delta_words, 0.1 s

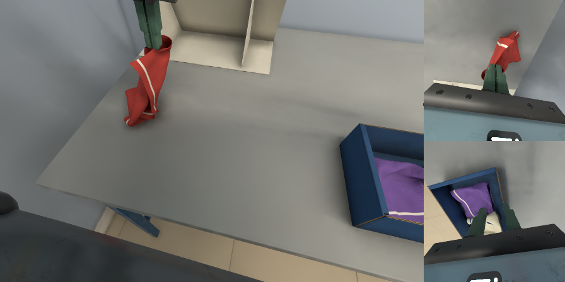R 348 215 203, 0 100 1, 24 -1 97, 35. L -104 181 347, -8 100 1, -97 -8 24, 2. Base. Head 14 55. Camera 362, 0 82 57, 100 0 0

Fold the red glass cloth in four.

R right 0 L right 15 down 15 near 3 tipleft 1 close 1 B500500500
